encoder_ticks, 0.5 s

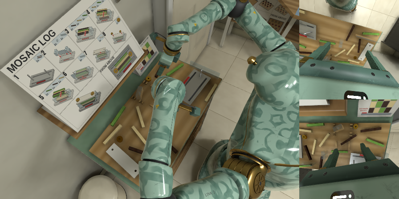R joints 128 21 -96 94 -111 97 -150, 561 -41 224, 28 10 -95, 23 -97 -3, 68. L joints 153 47 -107 120 164 -112 106, 396 192 272, 0 0 -100, 0 100 0, 110. Torso joints 208. Base. Camera 248 451 972, 32 -38 -87, -84 -54 -7
3503,2289,961,3114,780,3154,339,68,3784,2584,835,3416,3913,773,3249,110,208,0,0,2048

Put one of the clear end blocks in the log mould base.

3364,2189,912,3038,627,2951,410,68,3784,2584,835,3416,3913,773,3249,110,208,0,0,2048
